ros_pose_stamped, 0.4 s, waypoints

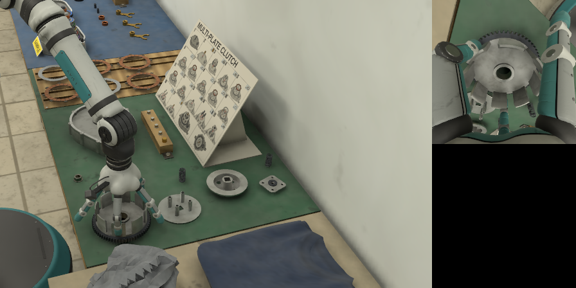R 384 -558 845, 0 0 -100, 35 94 0, 121, tips 0 -69 147, 101 -33 139, 40 56 146, -40 55 147, -99 -32 140. Base. Camera 136 -1661 1859, 33 74 -58, 93 -37 6
pose: {position: {x: 0.3838, y: -0.5584, z: 0.8452}, orientation: {x: -0.177, y: -0.984, z: -0.001, w: 0.000}}
gripper: {position: 0.1208}
thumb: {thumb_x: 0.0000, thumb_y: -0.0690, thumb_z: 0.1465}
index: {index_x: 0.1006, index_y: -0.0329, index_z: 0.1395}
middle: {middle_x: 0.0397, middle_y: 0.0555, middle_z: 0.1464}
ring: {ring_x: -0.0398, ring_y: 0.0552, ring_z: 0.1467}
little: {little_x: -0.0986, little_y: -0.0323, little_z: 0.1402}
base: {forward: 0.0000, left: 0.0000, turn_left: 0.000}

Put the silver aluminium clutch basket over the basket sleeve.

pose: {position: {x: 0.3904, y: -0.5034, z: 0.8843}, orientation: {x: -0.136, y: -0.991, z: 0.000, w: -0.001}}
gripper: {position: 0.1062}
thumb: {thumb_x: 0.0000, thumb_y: -0.0333, thumb_z: 0.1413}
index: {index_x: 0.1007, index_y: -0.0327, index_z: 0.1395}
middle: {middle_x: 0.0192, middle_y: 0.0263, middle_z: 0.1423}
ring: {ring_x: -0.0199, ring_y: 0.0272, ring_z: 0.1427}
little: {little_x: -0.0935, little_y: -0.0304, little_z: 0.1436}
base: {forward: 0.0000, left: -0.0001, turn_left: 0.000}
